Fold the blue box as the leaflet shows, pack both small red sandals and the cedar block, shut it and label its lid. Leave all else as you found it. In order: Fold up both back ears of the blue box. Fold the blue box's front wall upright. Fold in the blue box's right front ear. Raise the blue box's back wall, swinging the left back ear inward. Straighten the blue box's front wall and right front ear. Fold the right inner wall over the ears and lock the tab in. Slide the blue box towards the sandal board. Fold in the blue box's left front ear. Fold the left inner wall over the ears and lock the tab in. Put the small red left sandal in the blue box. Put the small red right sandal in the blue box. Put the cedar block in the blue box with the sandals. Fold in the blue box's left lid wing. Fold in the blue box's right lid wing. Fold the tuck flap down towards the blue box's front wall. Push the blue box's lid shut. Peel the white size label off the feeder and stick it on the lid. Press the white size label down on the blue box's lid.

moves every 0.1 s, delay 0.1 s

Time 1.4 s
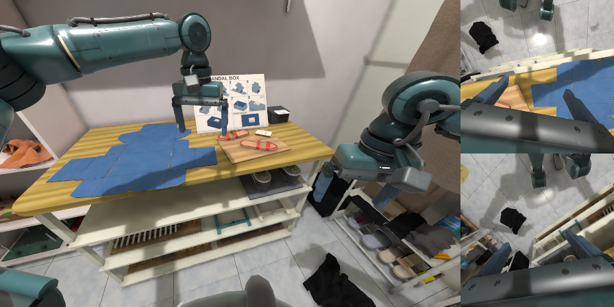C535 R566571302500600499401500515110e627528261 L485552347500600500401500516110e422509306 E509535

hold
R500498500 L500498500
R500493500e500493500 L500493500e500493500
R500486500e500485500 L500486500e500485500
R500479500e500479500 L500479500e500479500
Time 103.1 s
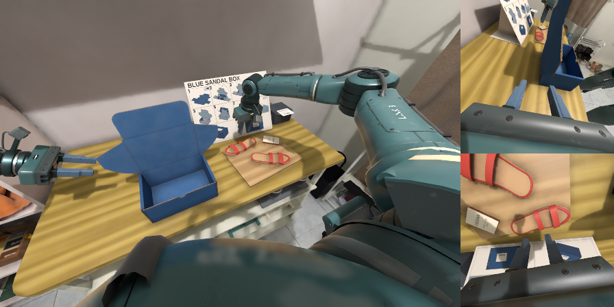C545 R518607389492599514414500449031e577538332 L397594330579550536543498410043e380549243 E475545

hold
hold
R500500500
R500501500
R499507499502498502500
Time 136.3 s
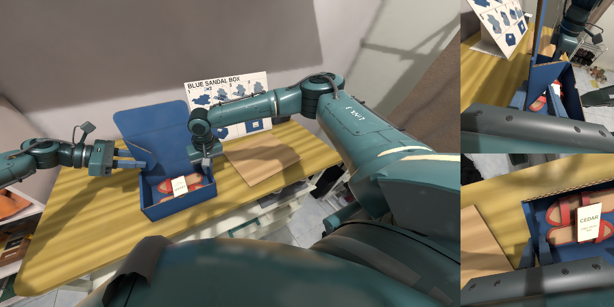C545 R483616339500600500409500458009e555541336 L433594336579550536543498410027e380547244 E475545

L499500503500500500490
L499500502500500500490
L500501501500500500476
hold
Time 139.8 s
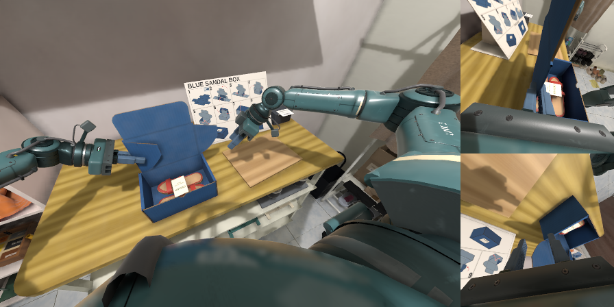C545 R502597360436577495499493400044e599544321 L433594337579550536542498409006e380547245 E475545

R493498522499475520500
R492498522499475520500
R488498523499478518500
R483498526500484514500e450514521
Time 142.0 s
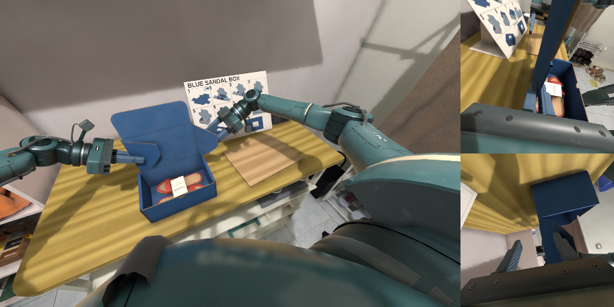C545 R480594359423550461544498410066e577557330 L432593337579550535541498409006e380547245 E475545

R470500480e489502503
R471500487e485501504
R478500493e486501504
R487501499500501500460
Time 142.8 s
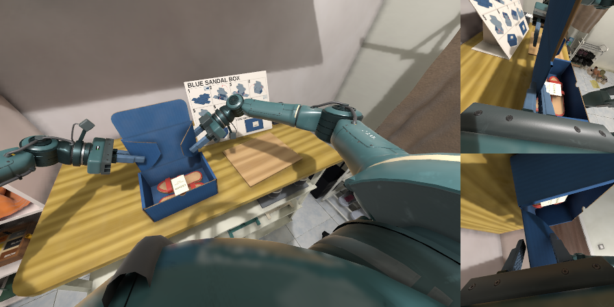C545 R466594351423550461544498410040e570558332 L432593337579550537543498410006e380547245 E475545

R499500504500501500464
R499500503
R499500502
hold
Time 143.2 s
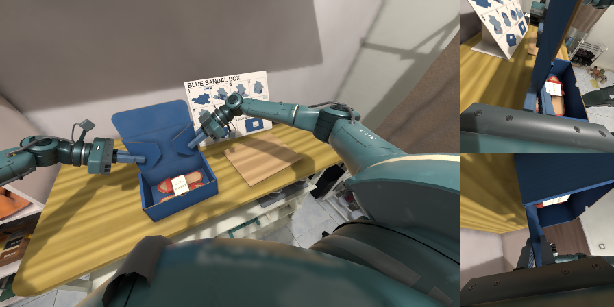C545 R465594352423550461544498410008e569558332 L433593337579550536542499409006e380547245 E475545

hold
L500500500499499500538
L500500499
L500500498500499500500
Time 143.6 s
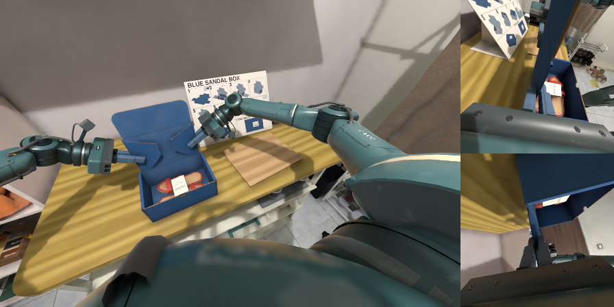C545 R465594352423550460545498411007e569558332 L433593337579550536542498409016e380547245 E475545

L499500497
L498500496500499500500
L495499495
L487497491500499500500
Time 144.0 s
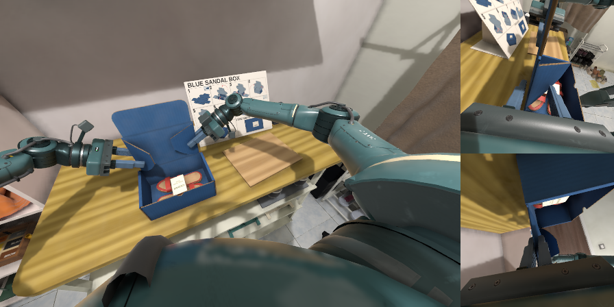C545 R465594353423550461544498410006e569558332 L432593335579550537543498410044e379547242 E475545

L477495487500499501506e493493485
L467491484499500502500
L464486485498500505500
L468478494495500511500
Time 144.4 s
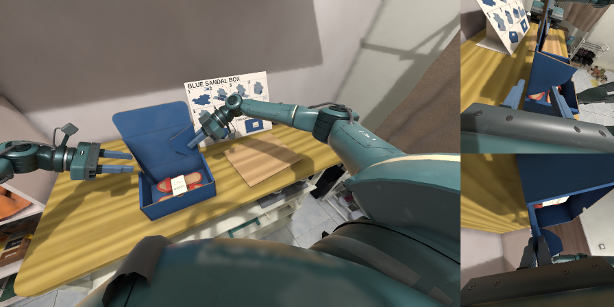C545 R465595353423550461544498410006e569558332 L422592330577552537544498410050e376544236 E475545

L475468503492500517526
L482461511490501523500
L486458515489501524500e519451527
L491458521491500521500e524457532
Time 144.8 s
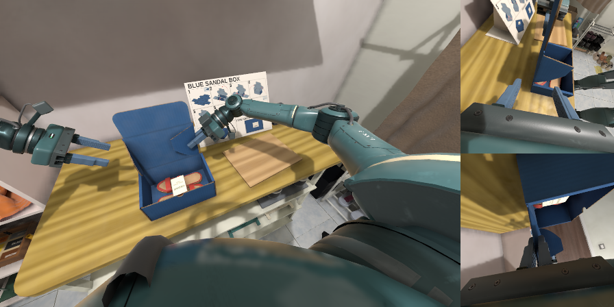C545 R465595353423550461544498410006e569559332 L412578331561574529544500410072e380527242 E475545

L497461525493500515500
L508467529
L519473532
L530482531
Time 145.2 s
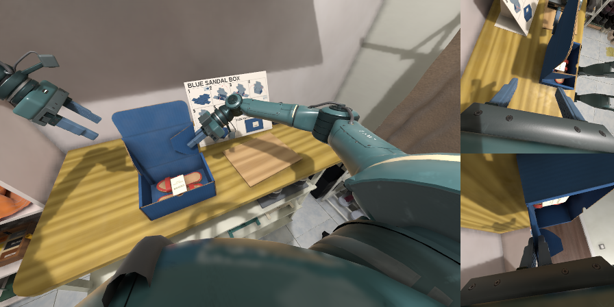C545 R465594353423550461544498410006e569558332 L412562342547585522544500410076e391518256 E475545

L538490528
L543495524500499501500
L545498523
L545499522500500501500
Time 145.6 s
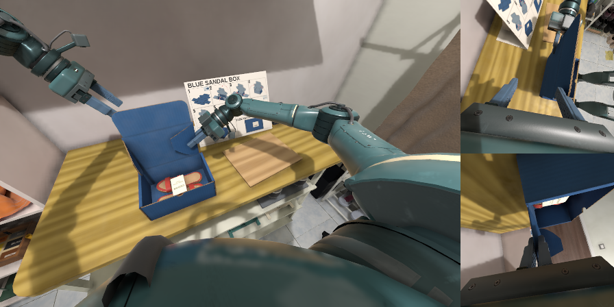C545 R465594353423550461544498410006e570558332 L428558353546586522544500410076e402516267 E475545

L548503521500500501500e531498522
R499501501 L533502517e524497515
L520499509
L509499505500500500500
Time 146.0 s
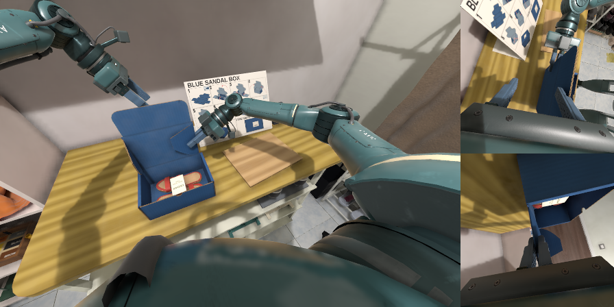C545 R465594353423550461544498410006e569558332 L444557360545587522544500410076e412516274 E475545

hold
hold
hold
L502500497500501500500
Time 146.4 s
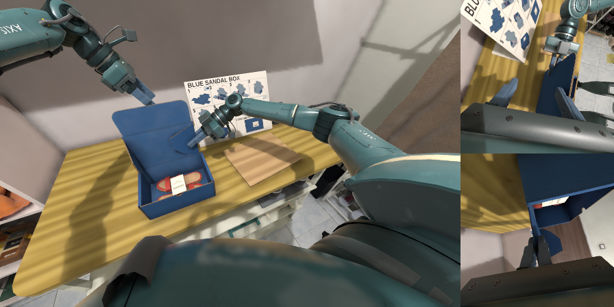C545 R465594353423550461544498410006e569558332 L445557361545587522544500410076e414516275 E475545

L505500494500503500500
L509501487500504501500
R500500500500500500500 L511504480499504502500
L512510475498503505500
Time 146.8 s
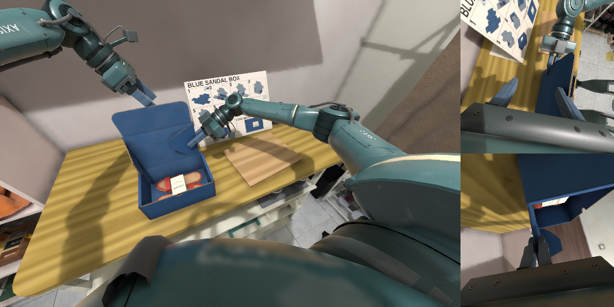C545 R465594352423550461544499410006e569558332 L448558357545587520540500408076e410514272 E475545

L511518475496501509500
R499500503 L509527478494500513500
L507532482493500515500
L505534487493500515500
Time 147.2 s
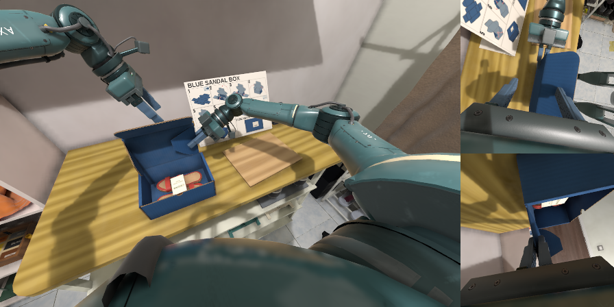C545 R465594352423550461545499411007e569558332 L452564348533593514539500408076e410510270 E475545

L503531491494500514500
L501524495495501511500e517498509
L500517497497501508500
L500510500
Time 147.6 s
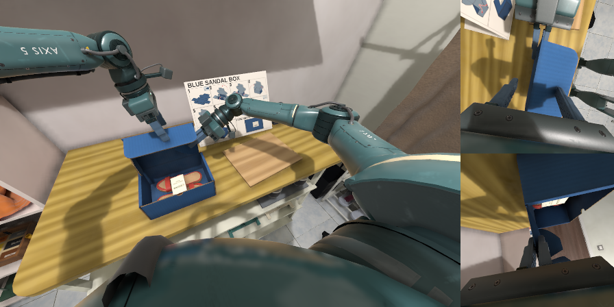C545 R465594353423550461545499411007e569558332 L453575345516598507538500408076e416509273 E475545

hold
hold
hold
R500500501500501500537
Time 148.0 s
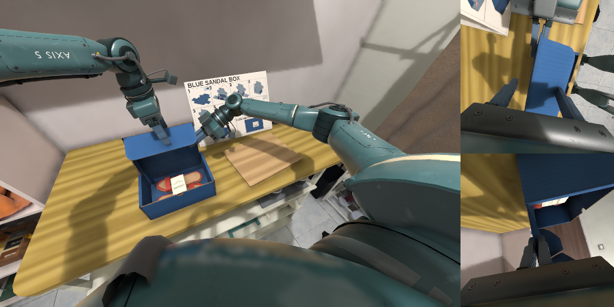C545 R465594353423550461544499410006e569558332 L453576345514599506538500408076e416509273 E475545

R501500501
R502500500499502500500
R502500500499503500500
R503500500500503500500
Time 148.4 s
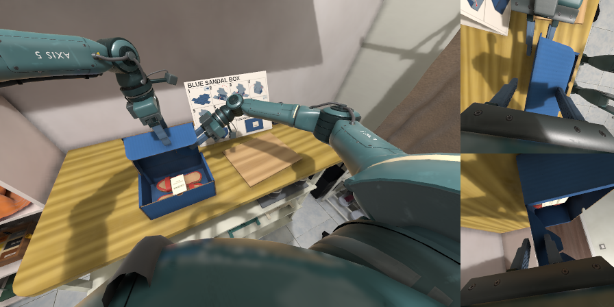C545 R466594353422550463542498409038e571558332 L453576345514599506538500408076e416509273 E475545

R506500500500503500500
R514498504
R524496509500502500500
R534494513500502499500
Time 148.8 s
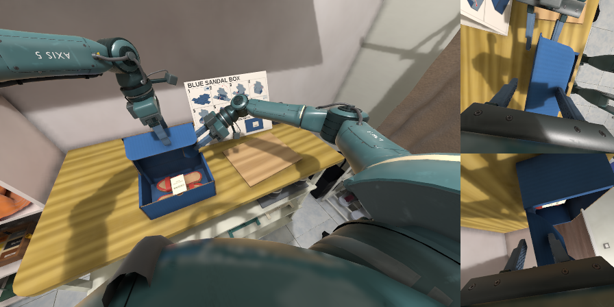C545 R472593354420550466539498408043e576558331 L453576345514599506538500408076e416509273 E475545

R541493513501502497507e527490492
R542492508502504494500e530484491
R539492502502507491500e533481488
R537493496503509489493e534480485
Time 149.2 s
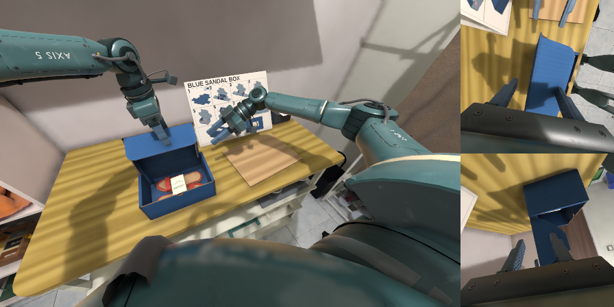C545 R488590358423557472533498406050e589552326 L453576344514599506538500408076e416509273 E475545

R536493493503511487500
R535493491504511486500
R535493491504511486500
R534493491503511486500
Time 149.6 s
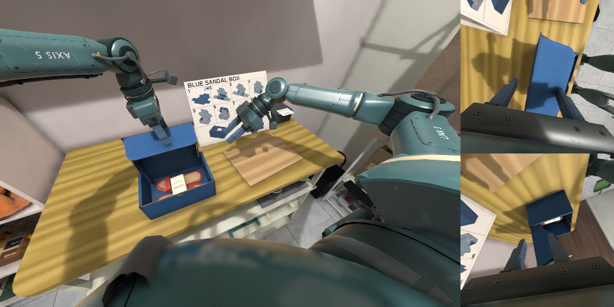C545 R503587354432572487517498401043e602544319 L453576345514599506538500408076e416509273 E475545

R532493492502510487500
R524495494502507490500
R515497497502505494500
R507499498
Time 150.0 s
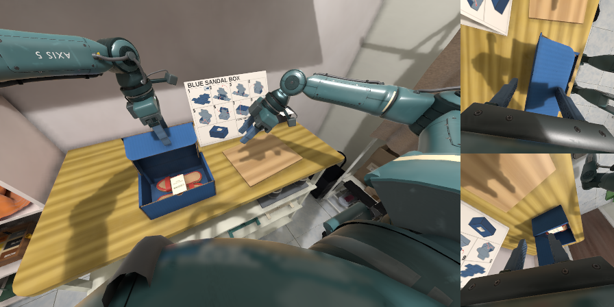C545 R514585352442581497505500400043e608541313 L453576345514599506538500408076e416509273 E475545

hold
hold
hold
L501503497499499503482
L503506492498499505500
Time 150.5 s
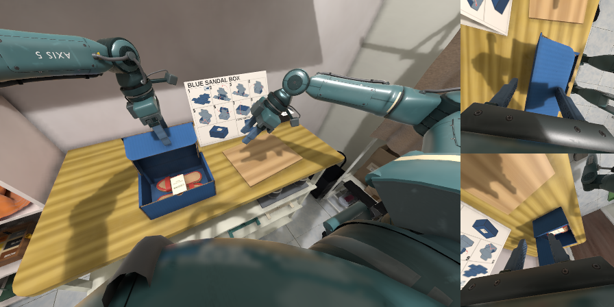C545 R514585351442582498505501400043e609541312 L454576344513599505539500408073e417509273 E475545

L506511485497499508500
L509516480496499510500
L511520477497499508500
L511523477498499504500
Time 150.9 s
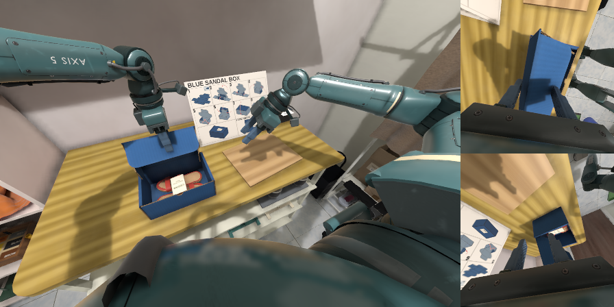C545 R514585351442582498505501400043e609541312 L457582336501600500540500408059e420506273 E475545

L509526479
L508528481500500501497
L507529483
L506529485e502503503
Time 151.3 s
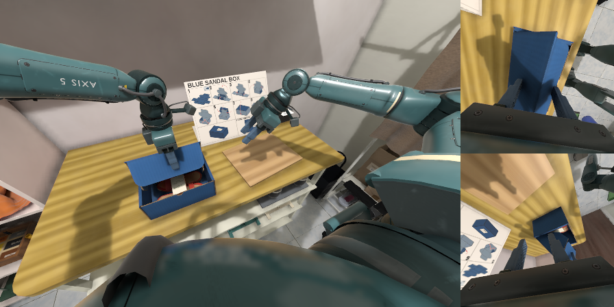C545 R514585351442582498505501400043e609541313 L461591328500600501540501408058e420506273 E475545

L504524488499500500492
R500501501 L502516492
L501511496499500500496
L500507498
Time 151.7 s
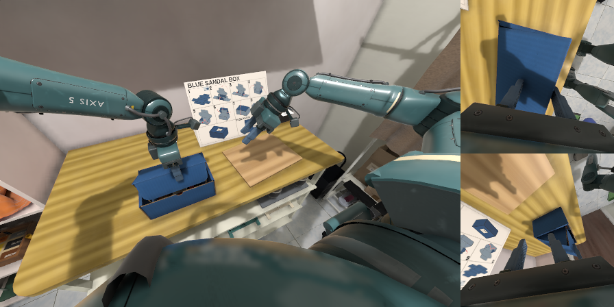C545 R514585352442582498505501400043e609541312 L462597325499600502540502408055e420506274 E475545

hold
L499504500498500499500
hold
L499503500
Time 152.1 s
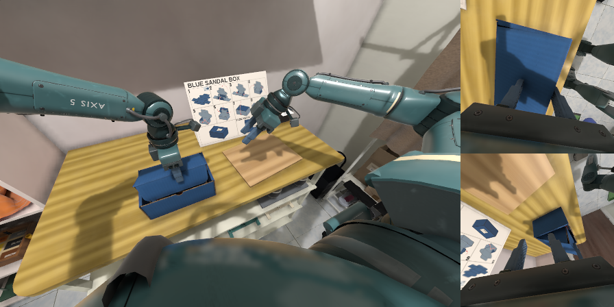C545 R514585351442582498505501400043e609541312 L462598325500600501540501408054e420506274 E475545

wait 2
L500505499499500500514
L501507497
L502511494
L503514492
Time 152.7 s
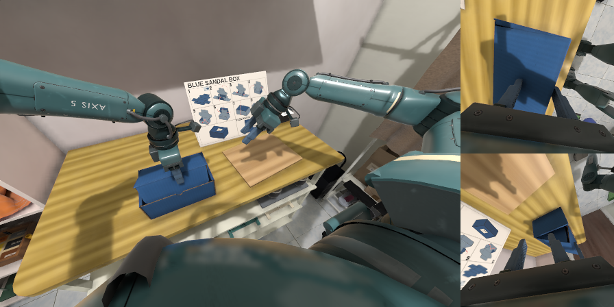C545 R514585351442582498505501400043e609541312 L463599324500600501540501408068e420507274 E475545

L503516491
L503515492499500500517
L502512494
L500508498
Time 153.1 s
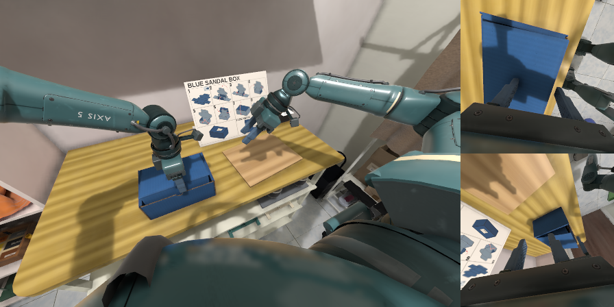C545 R514585351442582498505501400043e609541312 L464605321500600501540501408082e421508275 E475545

hold
hold
hold
R507499505503500498496 L501499497
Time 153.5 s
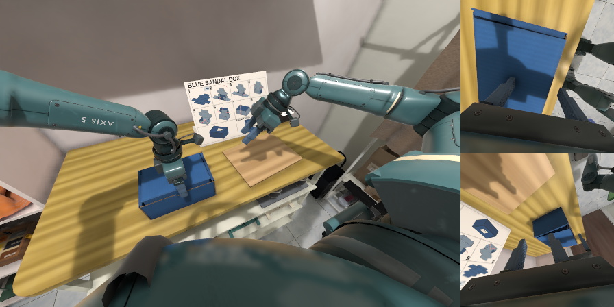C545 R514585351442582498505501400043e609541312 L464606320500600501540501408086e421509275 E475545

R517498512507499496500 L503497493
R531495522513499495500 L506496486
R542493530519499493500 L509497481
R549492536522498492500 L510503480
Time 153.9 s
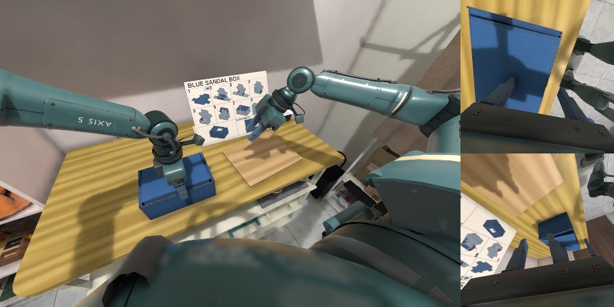C545 R523584358447584508506514401039e613540307 L466605316500600500540501408086e421506274 E475545

R552491538523498491500 L508509483
R553491538524498491500 L504512490
R553490538524498490500 L501512496
R552490538524498490500 L500510499499500499500e503504503
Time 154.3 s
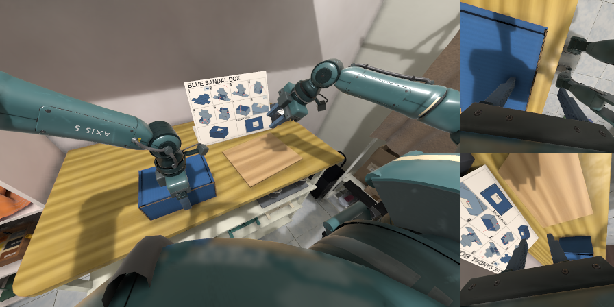C545 R544580374456583535513545411039e619540298 L468608311499600501540501409086e423505274 E475545

R552490538524499491500 L500510499e503505503
R550491537523499491500 L500510499e501507504
R546491534521499492500 Le499509504
R535493527516499494500
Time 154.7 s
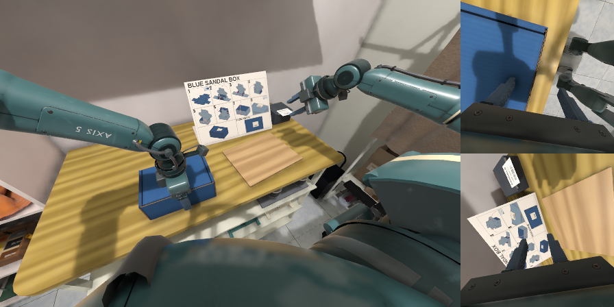C545 R565576389465571561522569432039e623540292 L468608311499600503540503409085e424504274 E475545

R523496518510499496500
R511498510505500498500
R503500504502500499500
R500501501
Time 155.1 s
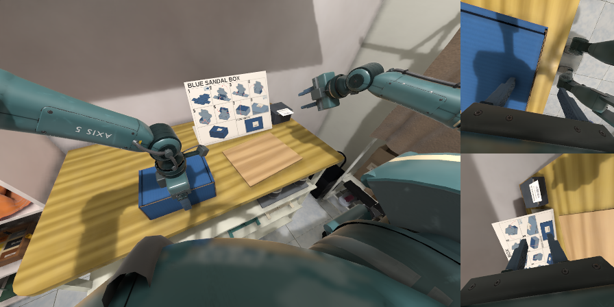C545 R574573396468564570526577442039e624539290 L468608311499600503540503409085e424504274 E475545

hold
hold
L500503499
L500495498
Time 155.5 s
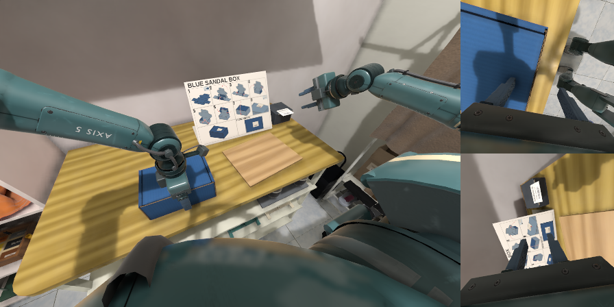C545 R574574395468564570527577442039e624539290 L468608311499600503540503409086e424504274 E475545

L496482497
L490471494
L478473488
L467482483
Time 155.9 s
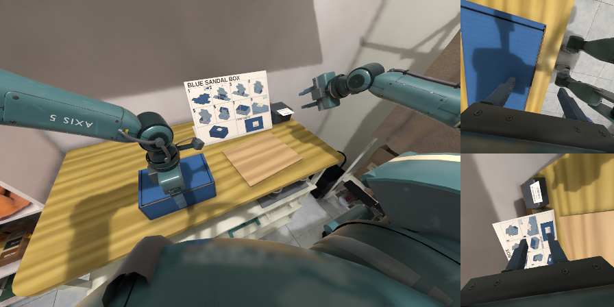C545 R574573395468564570527577442039e624539290 L463599308500600500540500408086e417499268 E475545

L459490479
L455493476e457501468
L454494475e449514464
L454495476e446525460
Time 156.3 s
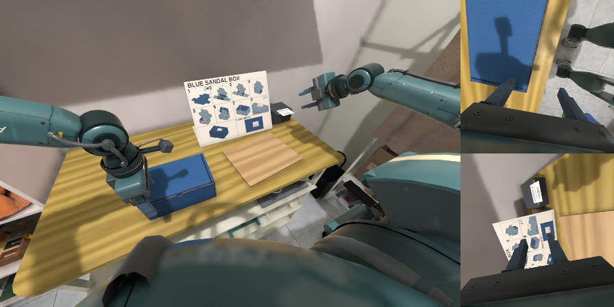C545 R574574395468564570527577442039e624539289 L446595299500600500540500408086e400500254 E475545

L454496476e451529456
L454495476e457529452
L454495476e466524450
L454495476e472525449
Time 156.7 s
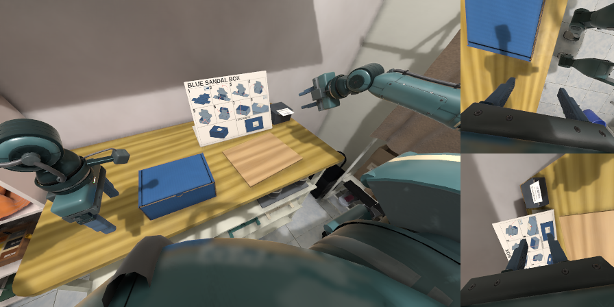C545 R574574395468564570527577442039e624539289 L426593289501600500540500408086e381511234 E475545

L454495476e478525449
L454494475e483524448
L454494476e488526449
L454495476
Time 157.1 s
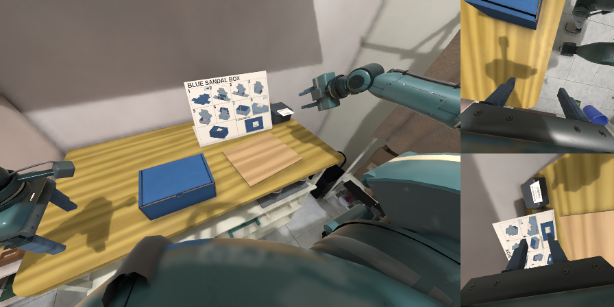C545 R574574395468564570527577442039e624539289 L407590278501600500540500408086e374522212 E475545

L455495477
L459495479
L469496484
L480498490
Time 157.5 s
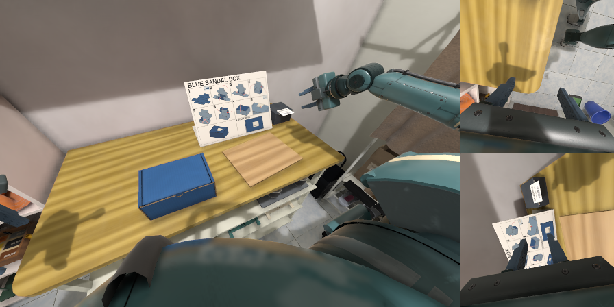C545 R574573395468564570527577442039e624539290 L391588270501600500540500408086e373530196 E475545

L490499496
hold
L500500500
hold
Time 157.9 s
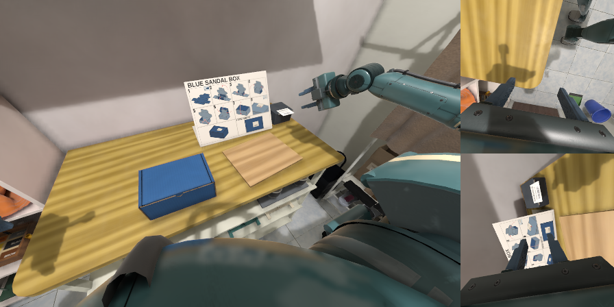C545 R574574395468564570527577442039e624539289 L388588269500600500540500408086e374531195 E475545

hold
hold
B500498500
B500493500
B500486500
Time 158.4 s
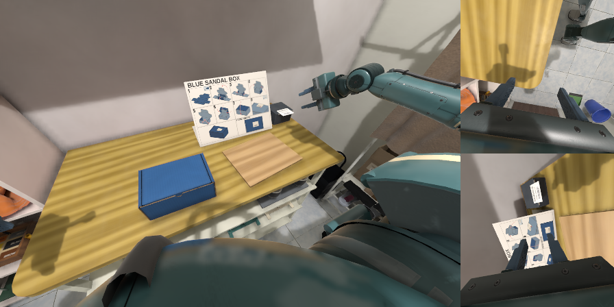C545 R574573395468564570527577442039e624539290 L388588269500600500540500408086e374531195 E475545

B500479500
B500473499
B500469499
B500466500
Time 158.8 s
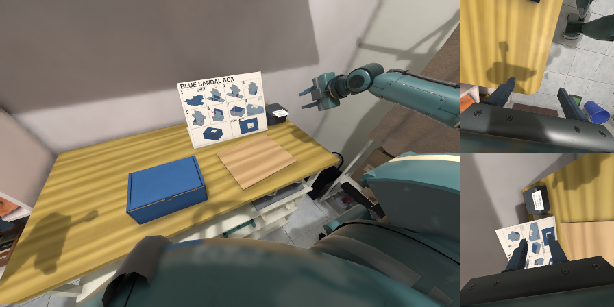C545 R574574395468564570527577442039e624539289 L388588269500600500540500408086e374531195 E475545

B500465500
B500466500
B500469499
B500474499
